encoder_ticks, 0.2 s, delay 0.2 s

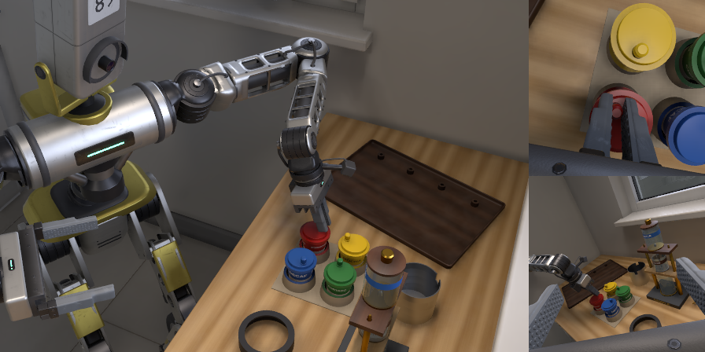R joints 47 30 2 110 -74 80 -13, 434 -141 390, 23 97 -7, 96 -24 -14, 110. L joints 59 90 -64 136 -112 83 80, 339 360 91, 27 16 -95, 52 -85 0, 10. Torso joints 317. Base. Camera 1036 -279 1025, -62 43 -65, 57 82 0
2585,2395,2074,3299,1201,2962,1895,110,2718,3073,1318,3597,775,2988,2954,10,317,0,0,2048

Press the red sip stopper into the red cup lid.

2584,2395,2074,3299,1201,2962,1894,110,2715,3073,1316,3597,771,2985,2955,0,317,0,0,2048
